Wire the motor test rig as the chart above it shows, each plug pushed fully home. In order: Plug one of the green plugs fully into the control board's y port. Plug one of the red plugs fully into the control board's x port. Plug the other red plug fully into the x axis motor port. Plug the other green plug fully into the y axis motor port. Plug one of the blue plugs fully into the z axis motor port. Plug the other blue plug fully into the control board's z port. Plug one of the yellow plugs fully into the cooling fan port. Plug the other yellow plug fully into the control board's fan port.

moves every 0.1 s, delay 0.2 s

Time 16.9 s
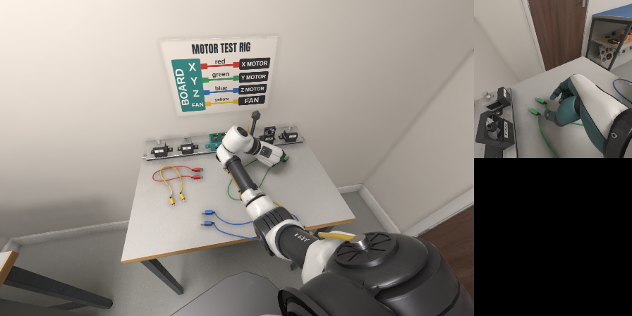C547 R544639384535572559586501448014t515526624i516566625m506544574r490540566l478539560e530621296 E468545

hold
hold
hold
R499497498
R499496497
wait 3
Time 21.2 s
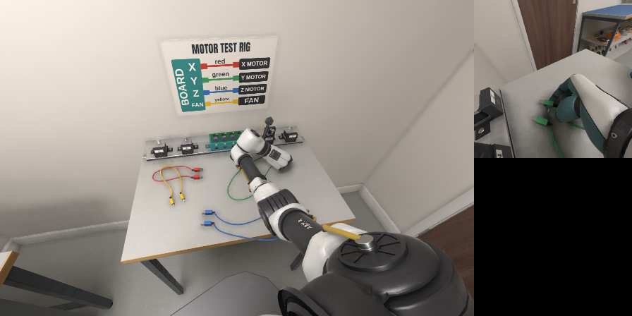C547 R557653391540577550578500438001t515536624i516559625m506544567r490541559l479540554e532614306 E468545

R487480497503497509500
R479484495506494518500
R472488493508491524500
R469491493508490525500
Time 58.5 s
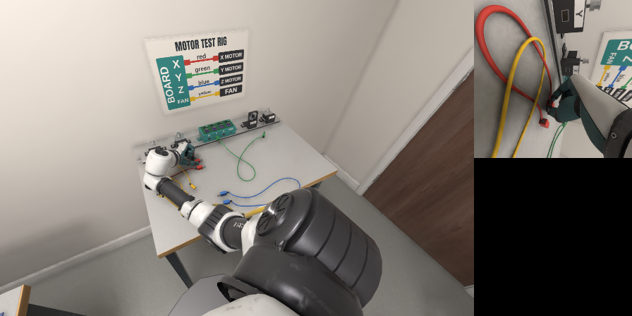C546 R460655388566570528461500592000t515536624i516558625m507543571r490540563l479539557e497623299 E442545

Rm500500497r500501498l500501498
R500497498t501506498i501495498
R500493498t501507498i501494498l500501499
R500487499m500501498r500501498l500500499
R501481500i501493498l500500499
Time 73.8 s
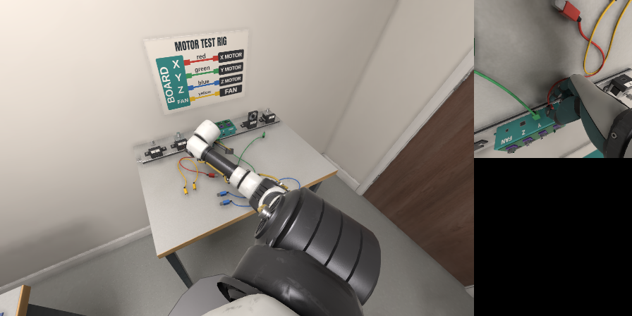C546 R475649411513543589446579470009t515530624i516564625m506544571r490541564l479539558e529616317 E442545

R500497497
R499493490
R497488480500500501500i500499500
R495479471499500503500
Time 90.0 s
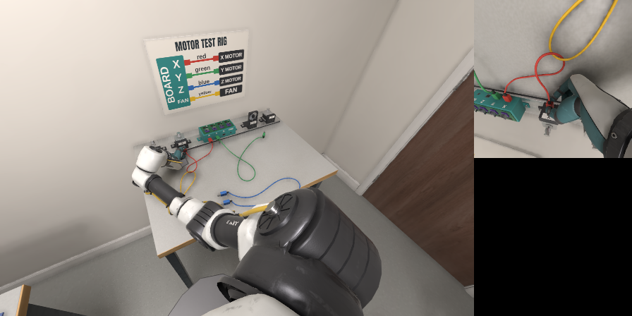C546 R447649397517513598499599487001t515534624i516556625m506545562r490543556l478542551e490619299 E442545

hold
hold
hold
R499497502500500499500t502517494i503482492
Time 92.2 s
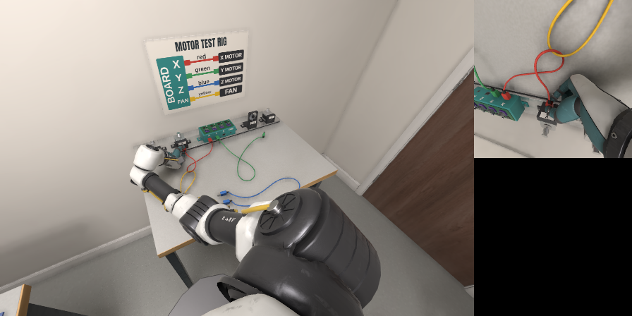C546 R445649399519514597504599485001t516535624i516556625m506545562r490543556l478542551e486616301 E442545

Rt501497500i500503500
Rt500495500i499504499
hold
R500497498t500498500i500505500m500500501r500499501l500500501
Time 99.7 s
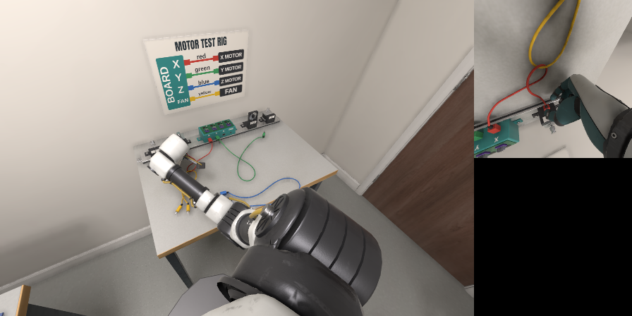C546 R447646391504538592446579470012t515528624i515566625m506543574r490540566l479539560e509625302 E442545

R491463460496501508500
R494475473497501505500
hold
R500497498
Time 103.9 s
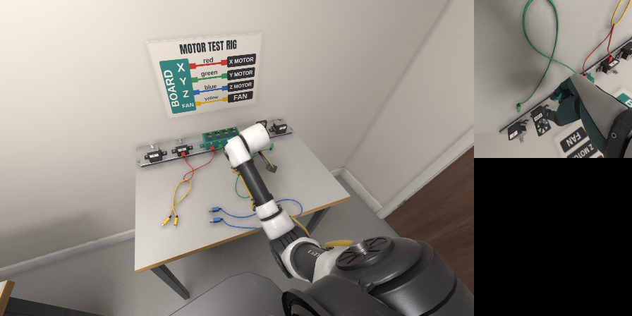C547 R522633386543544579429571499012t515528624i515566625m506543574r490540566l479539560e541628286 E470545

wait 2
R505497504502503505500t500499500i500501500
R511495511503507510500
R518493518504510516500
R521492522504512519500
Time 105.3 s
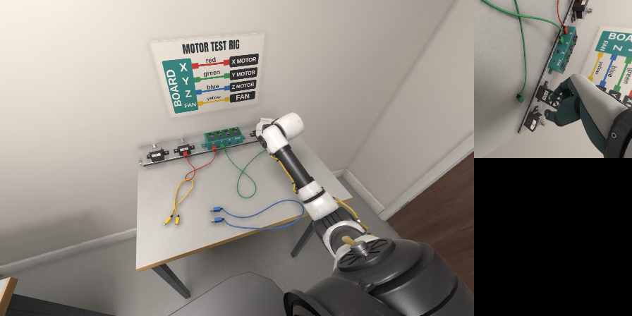C547 R539629404539562568408522533013t515527624i515567625m506543574r490540566l479539560e569616295 E471545

R510517509501505510500
R505522503
R500517499
hold
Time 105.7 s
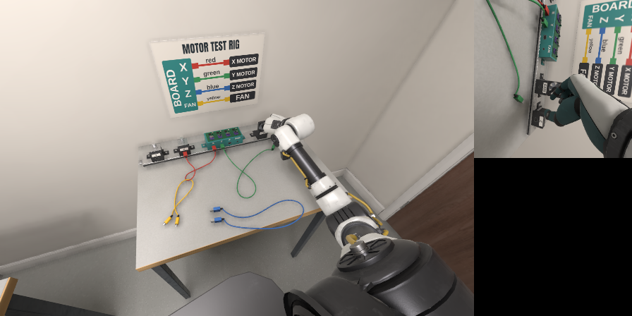C547 R545633410532570564410500544013t515527624i515567625m506543574r490540566l479539560e575613296 E471545

hold
hold
hold
R500515496500497500500
R501530494500494500500
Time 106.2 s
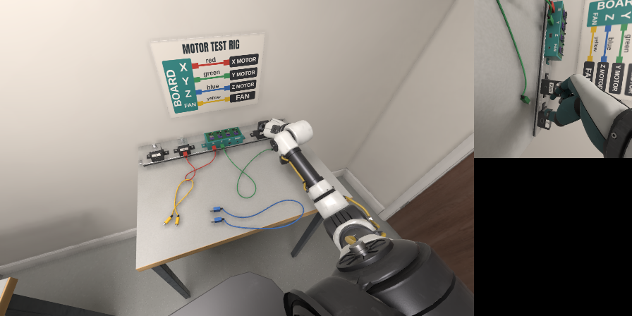C547 R545637410532570564410500544013t515527624i515567625m506543574r490540566l479539560e574614295 E471545

R501536494500494500500
R501528496501495500500
R500522497
R499517498
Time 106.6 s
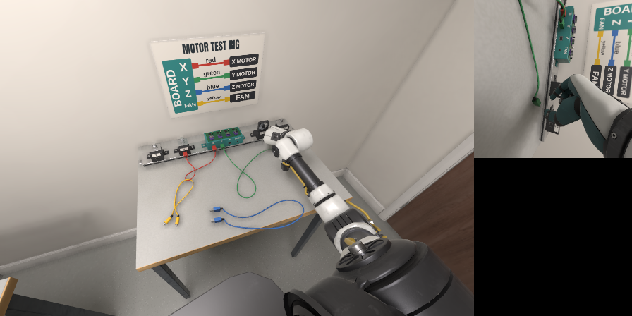C547 R545647409528570566408500539013t515527624i515567625m506543574r490540566l479539560e574616292 E471545

R499509499
hold
hold
hold
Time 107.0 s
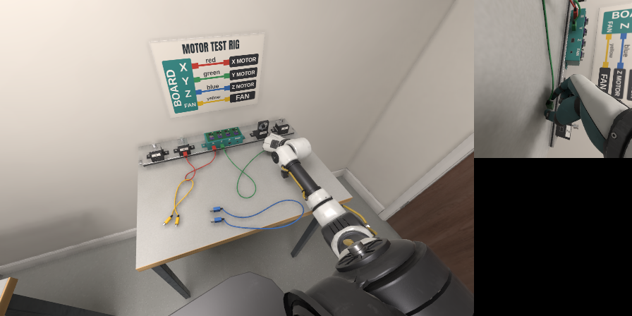C547 R545655409526569567407500537013t515527624i515567625m506543574r490540566l479539560e572618291 E471545

R499498499
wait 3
Rt500505500i500495500
hold
Rt500505500i500495500
Rt500504500i500494500
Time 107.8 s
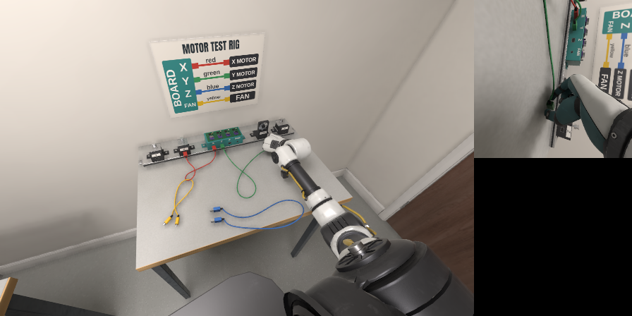C547 R545655409526569567407500537010t515529624i516564626m506543574r490540566l479539560e572618291 E471545

Rt500504500i500495500
Rt500504500i501494500
Rt500501500i500498500
R500498499t500504498i501494498m500500499l500500499
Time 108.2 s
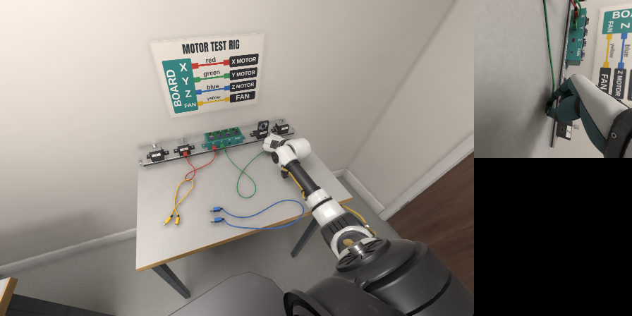C547 R545655409526569567407500537003t515534625i516559626m506543574r490540566l479539560e572618291 E471545

Rt501509497i502490496m500500497r500500498l500500497
Rt501511497i502489496r500500497l501500497
Rt501511497m500500497r500500497
Rm500500497r500500497l501501497
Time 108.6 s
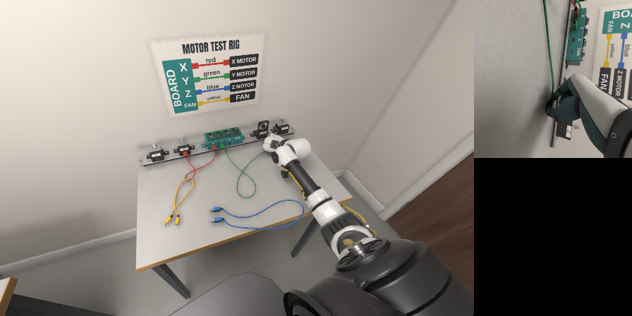C547 R545655409526569567407500537001t515534624i516557625m506544573r490540565l478539558e572618291 E471545

Rm500500497r500500497
Rm500500497r500500497l500500498
Rm500500497r500500497l500500498
hold
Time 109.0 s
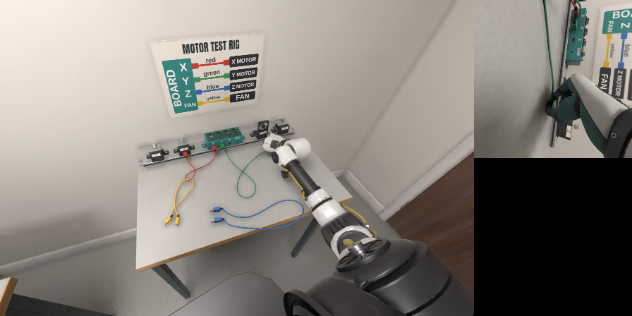C547 R545655409526569567407500537001t515534624i516557625m506544569r490540561l479540555e572618291 E471545

R499495499t502515495i502486495m500500497r500501498l500501498
R499490499i502485494m500500497r500501498l500501498
R499484498t502516494
R498480498t502516495m500501498r500501499l500501499
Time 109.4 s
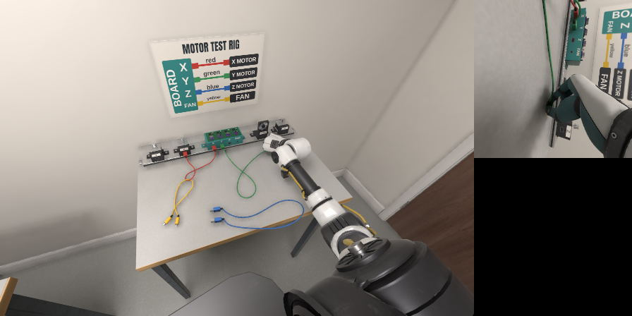C547 R545654409526569567407500537000t515535624i516557625m506544566r490540558l479540553e572617291 E471545

R490479494500499496500
R476481489500497491500
R462485484499494486500m500500499r499501499
R453489481499493483500
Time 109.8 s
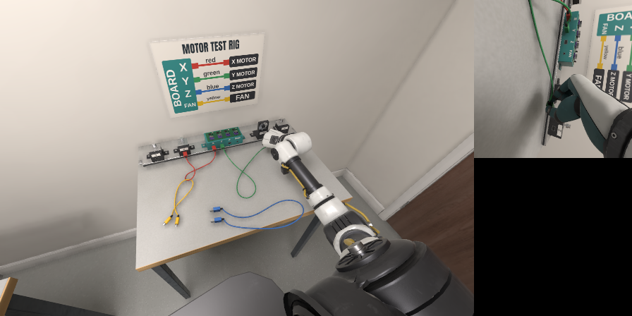C547 R543647408528569567407503536001t515535624i516557625m506545564r490541557l478542551e573617292 E471545

R450491479499493481500
R449493478498493481500
R450493478498492481500
R450493478498492482500
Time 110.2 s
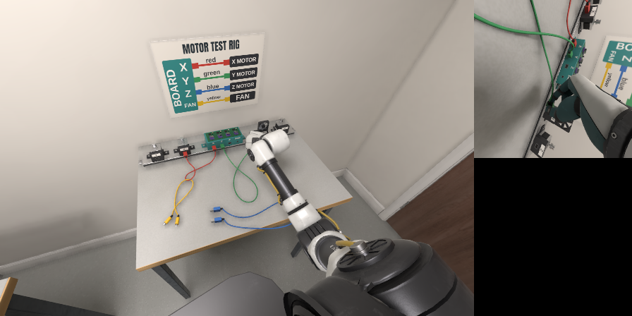C547 R528644401536563569407522528001t515535624i516557625m506545563r490542556l478542551e558623290 E471545

R450493478498492482500
R450492479498492482500
R449493478498492482500
R450493478497493483500
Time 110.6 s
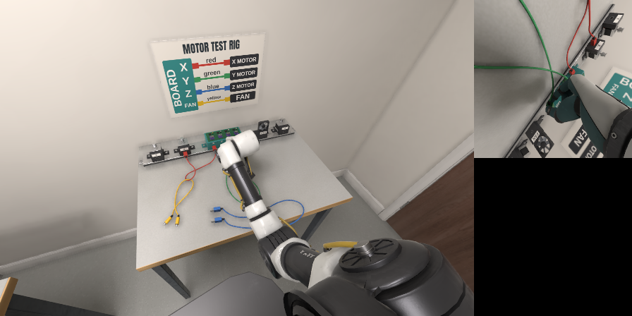C547 R507641392543553573414548516001t515535624i516557625m506545563r490542556l478542551e533627286 E471545

R455493480497494485500
R462493483498494487500
R475496488499496491500
R488497494
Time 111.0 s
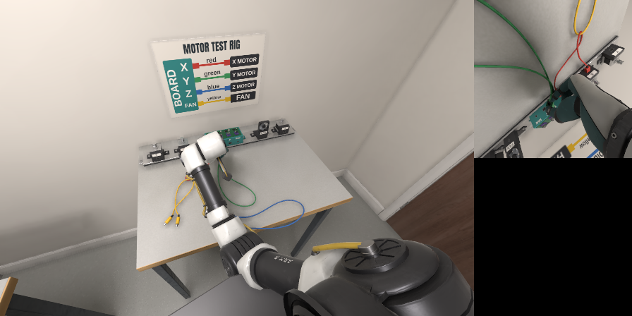C547 R489639384547545576426567506001t515535624i516557625m506545563r490542556l478542551e510623280 E471545

R497498498
R500498499500500500500
hold
hold
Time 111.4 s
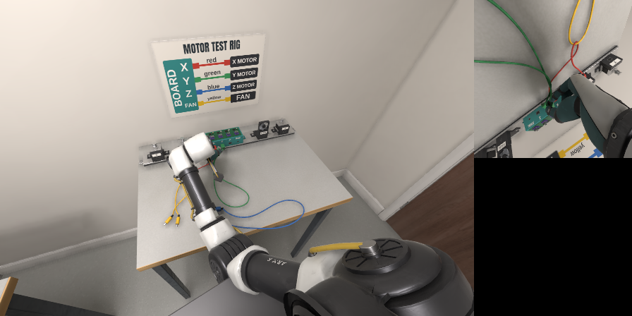C547 R484638382548543577429571504001t515535624i516557625m506545563r490542556l478542551e504621277 E471545

hold
R500499499
R503499499 B500501501
R506499500 B501503503
R509498500500501500500 B502504504
R511498500 B502505505
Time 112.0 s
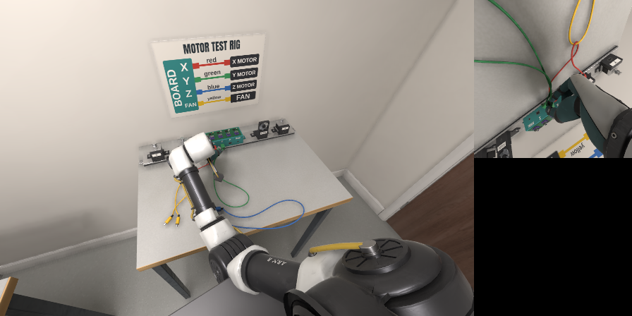C547 R484638382547543577430571504001t515535624i516557625m506545563r490542556l478542551e504621277 E471545

R515498501500502500500 B502506507
R519498501500502500500 B503508509
R521498500500502500500 B504509510
R523498501500502500500 B504510510
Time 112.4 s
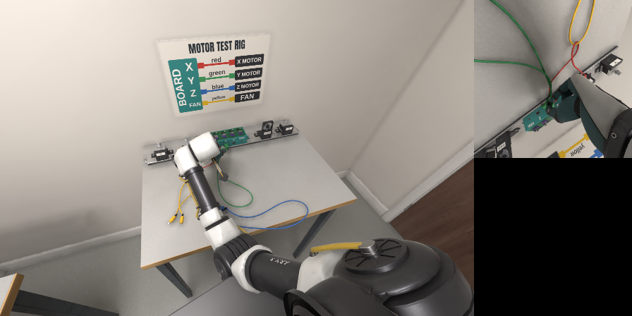C547 R489638382548543576430571505001t515535624i516557625m506545563r490542556l478542551e507623278 E471545

R525498501500503500500 B504511511
R528498501500503500500 B504512513
R531498501500503500500 B505513514
R531498501501503500500 B505514514
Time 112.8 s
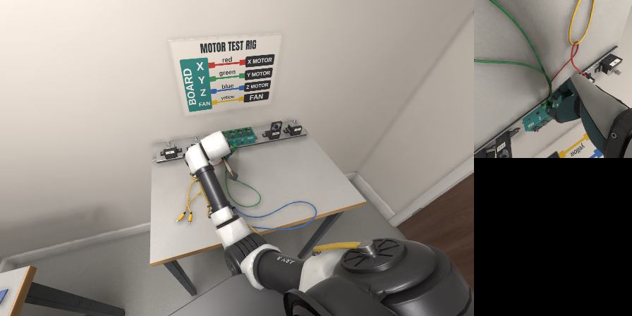C547 R497638383550543575430571507001t515535624i516557625m506545563r490542556l478542551e513625280 E471545

R534499501500504499500 B506515515
R534499500500504499500 B506515516
R536498500500504500500 B506515517
R537498500500503500500 B505516517
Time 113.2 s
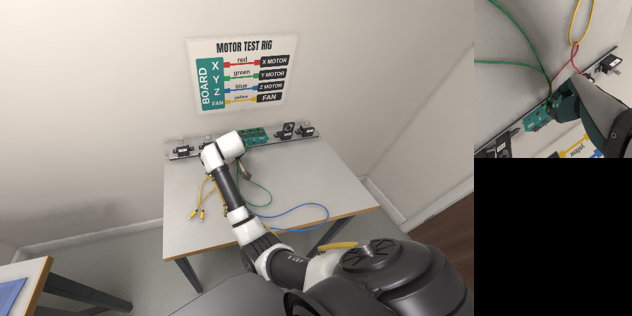C547 R511638384554543572430571510001t515535624i516557625m506545563r490542556l478542551e523627282 E471545

R538497499500503500500 B506516517
R539498498500504500500 B506516517
R538499498500504500500 B506516517
R537498498500504500500 B506516517
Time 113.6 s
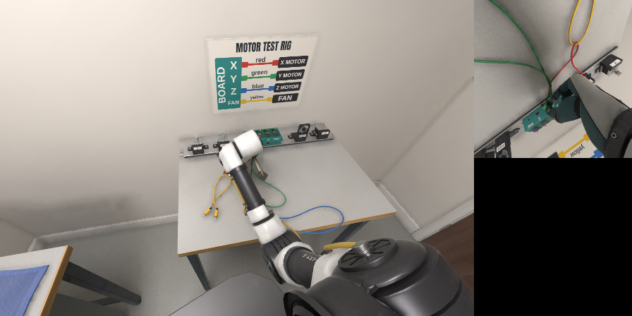C547 R526638385557543570431571513001t515535624i516557625m506545563r490542556l478542551e537628283 E471545

R537498497500503500500 B506516517
R536498497500503500500 B506515516
R536498497500503500500 B506515516
R535498496501504500500 B505515515
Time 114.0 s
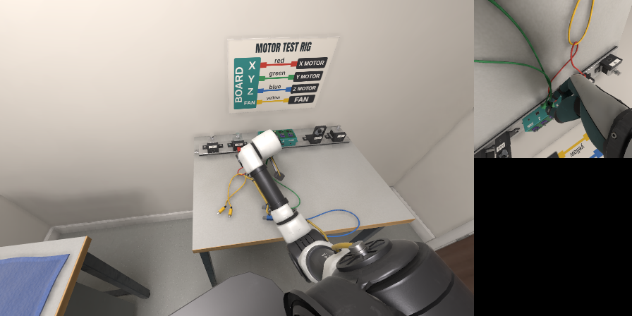C547 R541638385561543567431571517001t515535624i516557625m506545563r490542556l478542551e554627284 E471545

R532498496501504500500 B505514515
R530498495500503500500 B505513514
R528498496500502500500 B505512513
R527499496500502500500 B504512512
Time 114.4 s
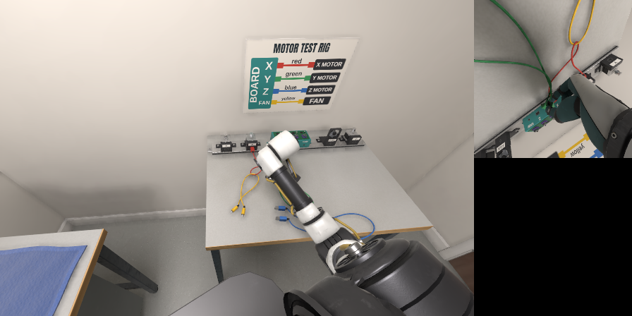C547 R555638384564543564432571521001t515535624i516557625m506545563r490542556l478542551e571623284 E471545

R524498496500503500500 B504511511
R521498496 B503509510
R518498496500502500500 B503508509
R516498497 B503507507
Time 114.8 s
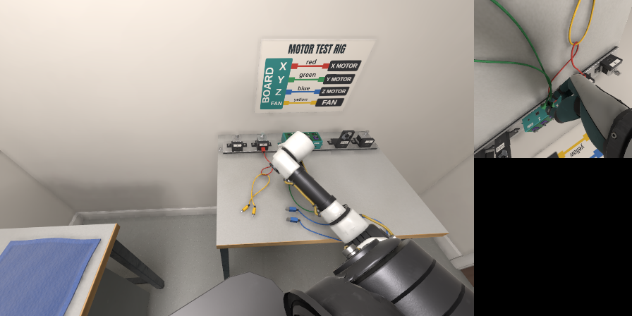C547 R566638383566543562433571523001t515535624i516557625m506545563r490542556l478542551e585615283 E471545

R512498497500501500500 B502506506
R509498498500501500500 B502504505
R507499498 B501503503
hold
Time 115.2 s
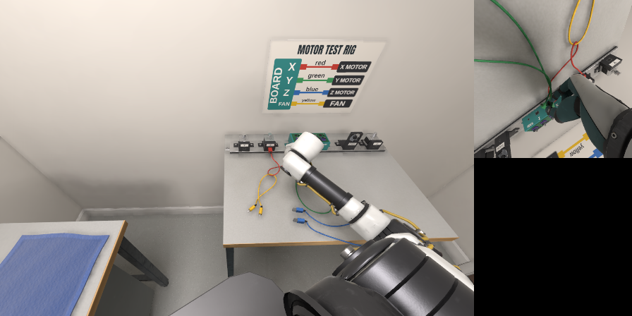C547 R572638382567543560434571524001t515535624i516557625m506545563r490542556l478542551e595607282 E471545

R501499499
hold
hold
R499498499
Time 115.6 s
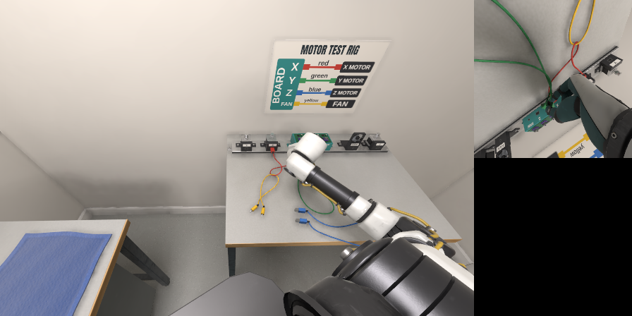C547 R574638382568543560434571524001t515535624i516557625m506545563r490542556l478542551e597605282 E471545

hold
hold
hold
E493500
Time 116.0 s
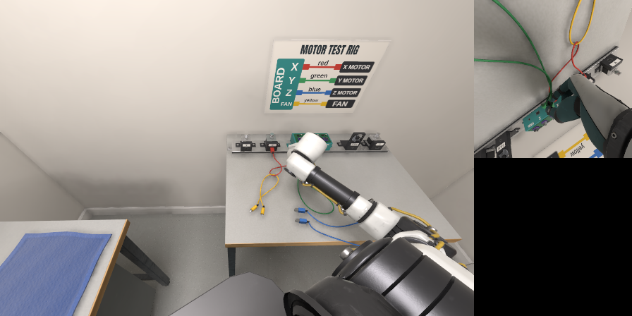C547 R574638382568543560434571524001t515535624i516557625m506545563r490542556l478542551e597604282 E471545

E471500
E439500
E409500
E395500
E402500
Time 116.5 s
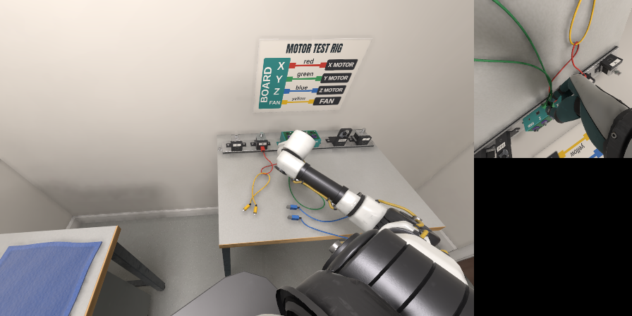C547 R559638388562543566432571518001t515535624i516557625m506545563r490542556l478542551e591604291 E465545

E429500
hold
hold
hold
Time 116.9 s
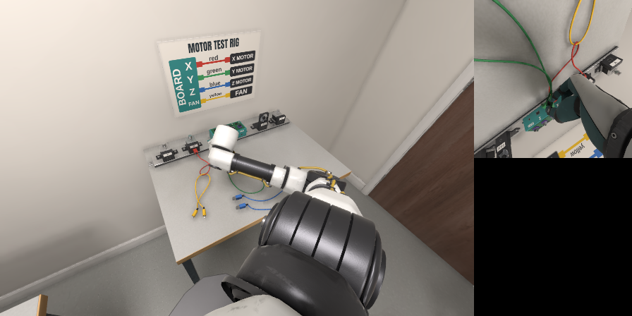C546 R490638396530543585430571489001t515535624i516557625m506545563r490542556l478542551e558605320 E442545

Rt503516494r500501500
hold
hold
R498498498
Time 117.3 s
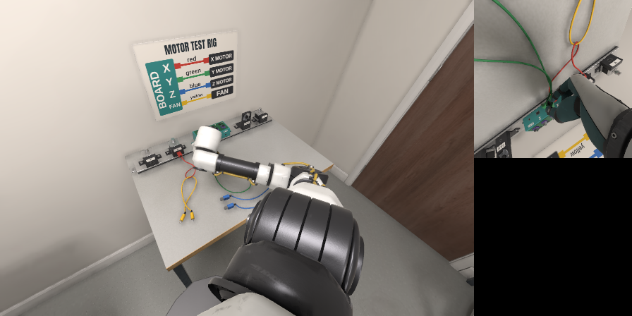C546 R479638394525543587431571485001t515535624i516557625m506545563r490542556l478542551e552605323 E438545

R489498492503501497500
R477498485506501495500
R466499478507501491500
R462498474507501489500
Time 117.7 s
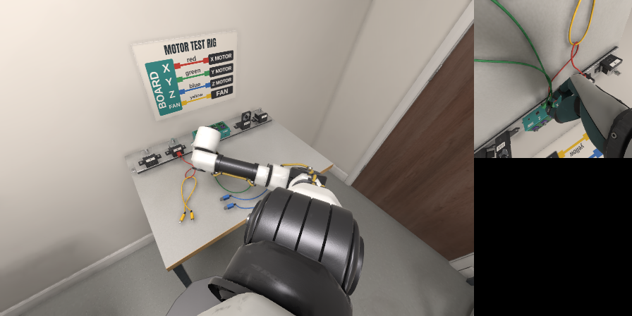C546 R478638394526541587432572486000t516535624i516557625m506545563r490542556l478542551e549608321 E438545

R458499471505501486500
R455499469504499484500
R453498468502497482500
R452497467501495480500
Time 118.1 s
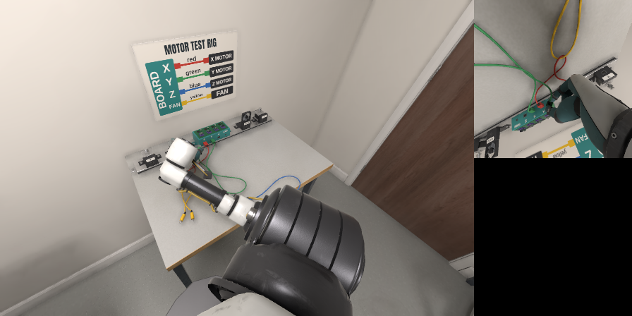C546 R467638386531531590440580493000t516535624i516557625m506545563r490542556l478542551e521627302 E438545

R452496467500493479500
R454497467499490479500
R455497468499487479500
R455498468499485478500
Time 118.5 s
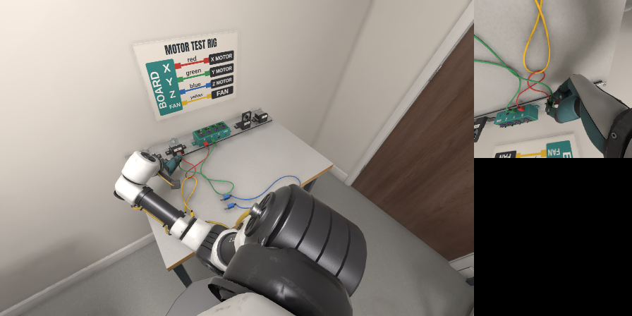C546 R446637372532519593466594492000t516535624i516557625m506545563r490542556l478542551e494628286 E438545

R459501475500486481500
R466507486500488486500
R475513499500492492500
R483517510500496496500
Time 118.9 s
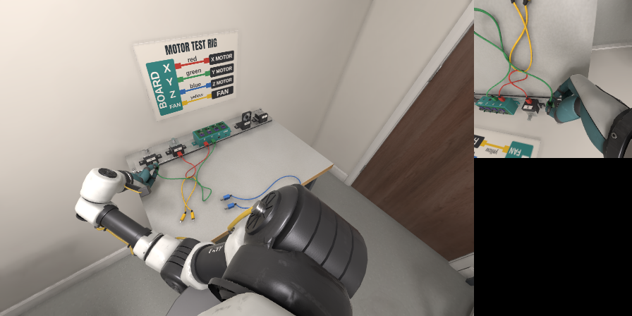C546 R429637360519512597496599488000t516535624i516557625m506545563r490542556l478542551e479623276 E438545

R488517514
R492514513
R494509507
hold
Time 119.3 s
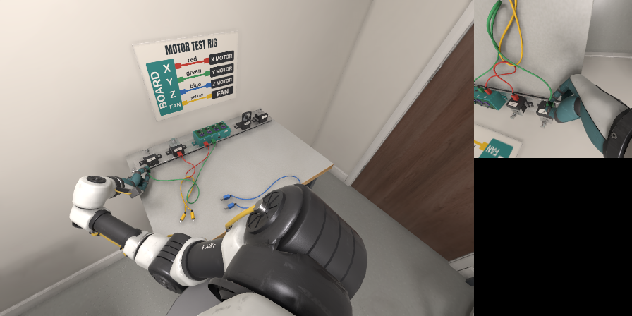C546 R420643362513511599505599489000t516535624i516557625m506545563r490542556l478542551e474619278 E438545

hold
R501498499
hold
hold
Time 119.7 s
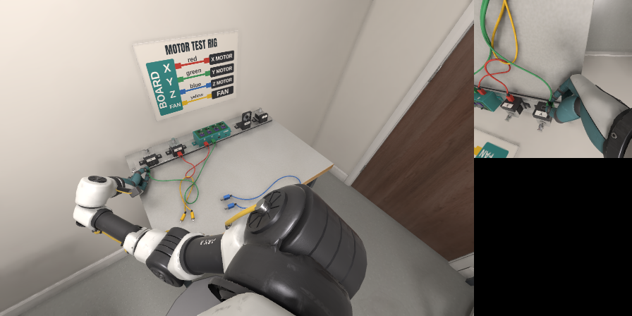C546 R418646364513511599505599488000t516535624i516557625m506545563r490542556l478542551e473618280 E438545

hold
R508501504500502501500
R515503508501504501500
R515504511501504501500
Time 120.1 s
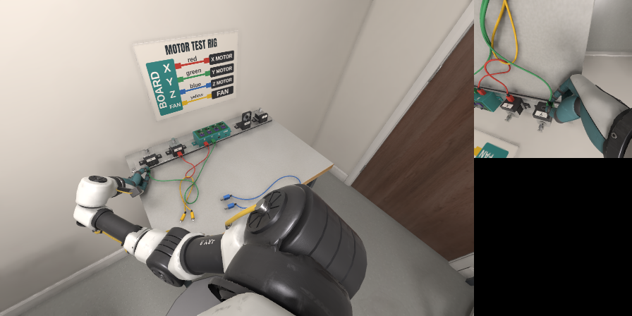C546 R419647364513511599505599488000t516535624i516557625m506545563r490542556l478542551e473618280 E438545

R509503509500503501500
R504501505
hold
hold
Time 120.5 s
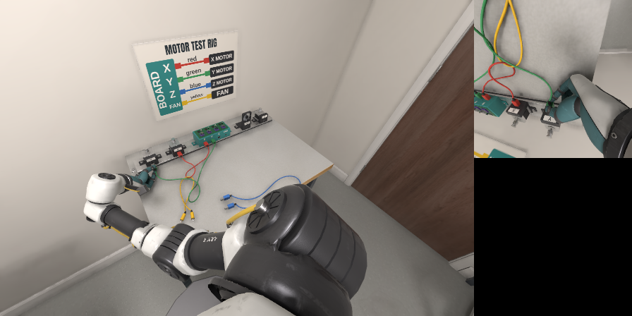C546 R423649369518511598502599488000t516535624i516557625m506545563r490542556l478542551e475619283 E438545

hold
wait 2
R499498500t502516495i503484494
R498497501t501517494
R497497502i503483493
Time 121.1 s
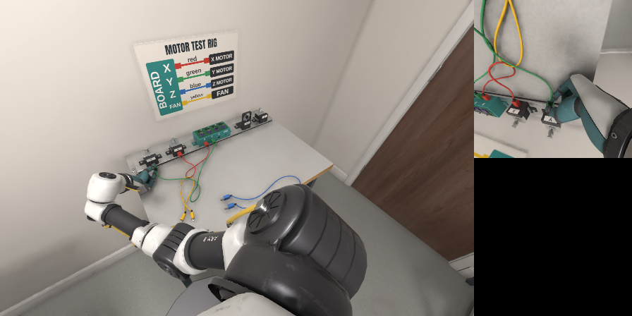C546 R424649369518511598502599488000t516535624i516557625m506545563r490542556l478542551e475619283 E438545

R498498502
R498498503
R498498503
R498498503
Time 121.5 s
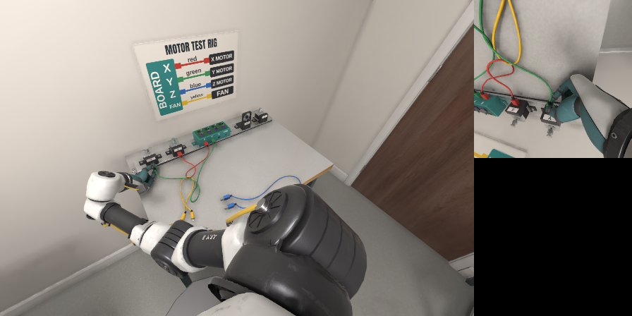C546 R423649370518511598502599488000t515536624i516557625m506545563r490542556l478542551e474618284 E438545

R498498502
hold
hold
hold
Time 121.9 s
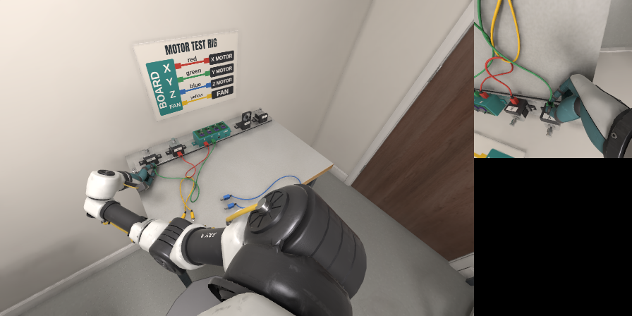C546 R422649371518511598502599488000t515536624i516557625m506545563r490542556l478542551e473616285 E438545

R499498501t503519493i504481492
R499498502500500498500
R499498502i502480492
R500499502500500497500i497480491
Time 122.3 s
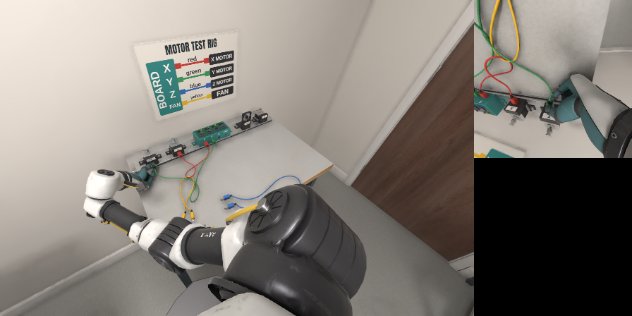C546 R421649372518511598502599488000t517536624i521557626m506545563r490542556l478542551e473616286 E438545

R500500502500500497500t498520493i494482492
R499500502500500497500
Ri501480491
hold
